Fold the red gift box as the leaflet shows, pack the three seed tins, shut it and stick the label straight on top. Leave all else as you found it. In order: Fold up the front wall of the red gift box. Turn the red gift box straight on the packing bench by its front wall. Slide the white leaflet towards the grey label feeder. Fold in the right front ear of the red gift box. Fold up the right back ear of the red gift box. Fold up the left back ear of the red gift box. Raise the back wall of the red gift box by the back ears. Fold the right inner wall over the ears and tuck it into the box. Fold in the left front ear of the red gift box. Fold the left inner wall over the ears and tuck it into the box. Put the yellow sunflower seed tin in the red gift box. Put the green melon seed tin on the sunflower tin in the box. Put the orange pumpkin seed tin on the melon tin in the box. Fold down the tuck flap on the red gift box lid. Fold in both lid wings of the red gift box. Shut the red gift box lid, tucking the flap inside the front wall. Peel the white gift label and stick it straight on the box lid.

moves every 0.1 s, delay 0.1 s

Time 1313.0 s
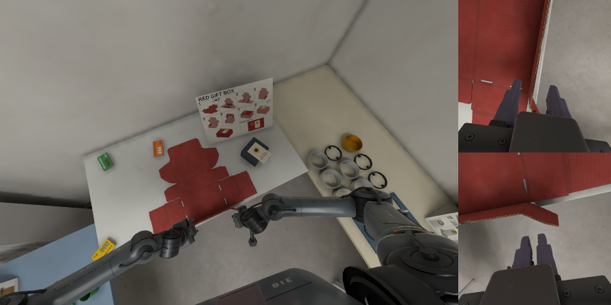C570 R512717252478597509590517540011e608638258 L462717240516596522540514410040e384620192

hold
hold
hold
L504517505499500499496
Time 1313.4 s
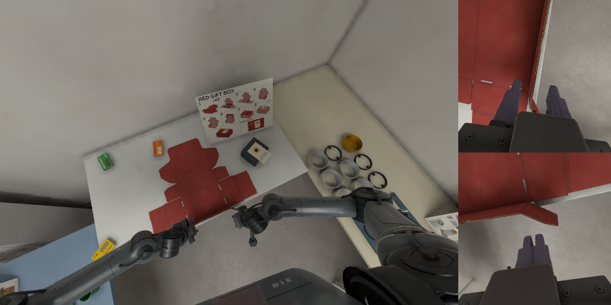C570 R513717252478597509590517540005e608638258 L462717240516596522540514410040e384619192

L506535509498500499490
L508541511496500498500
L507537510495500498500
L503522506
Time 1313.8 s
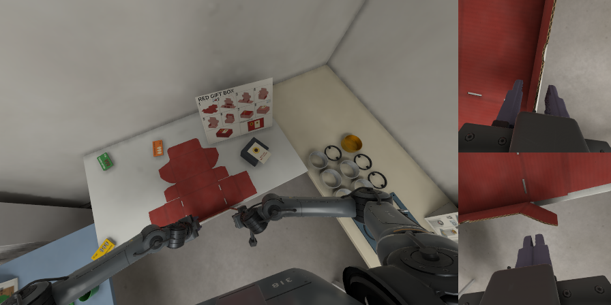C570 R513717252478597509590517540005e608638258 L464731244519597518540509409030e390626196

L501507502
L499500499499500500500
L499500500499500500470
hold
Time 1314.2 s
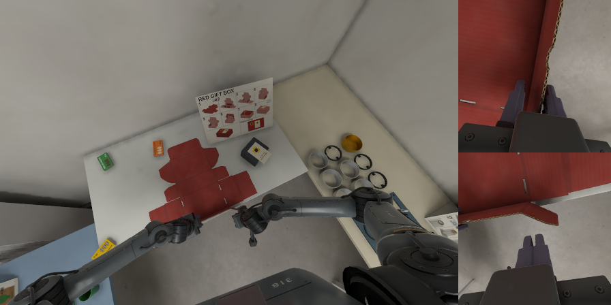C570 R512717251478597509590517540005e608638258 L465735245519597516541507409023e393629198

L500500500
hold
R500502500
R500514501 L500500500e499498503
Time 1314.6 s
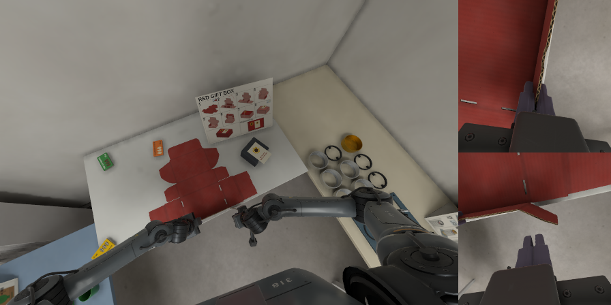C570 R513717252478597509590517540005e608638258 L465735245519597516541507409007e393629199

R500526502 L499500501
R501533506 L499501502
R504533512e494500507 L499502501
R506520526
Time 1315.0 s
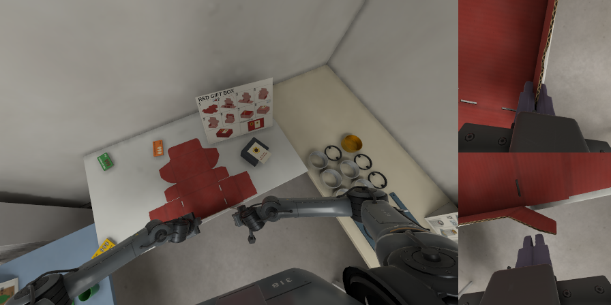C570 R513729253478597509590517540005e606639259 L465735245519597516541507409007e393628199

R506505540
R495498543
R481497539e480502514
R466497528e468507513
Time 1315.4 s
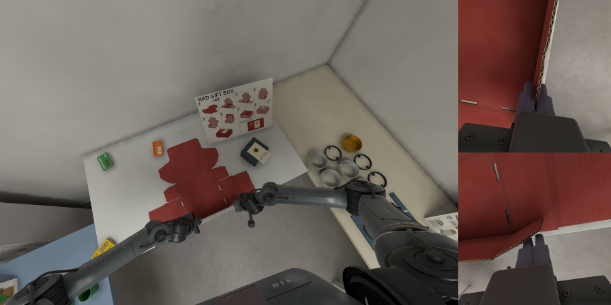C570 R513732267478597509590517540005e604638263 L464735246519597516541507409007e393628199

R459497516e462510508
R456498498e462512501
R459499483e466511495
R469501468e476510490
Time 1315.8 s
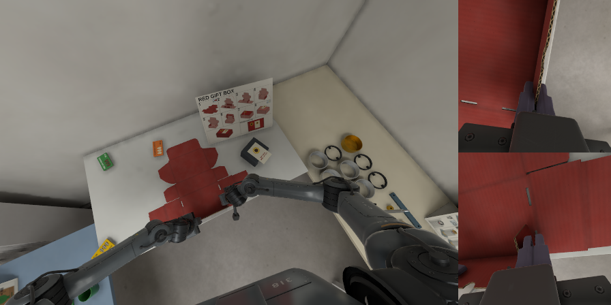C570 R495731273478597509590517540005e588641266 L464735246519597516541507409007e393629199

R481499464
R497488490
R508475522500500501504
R519470537
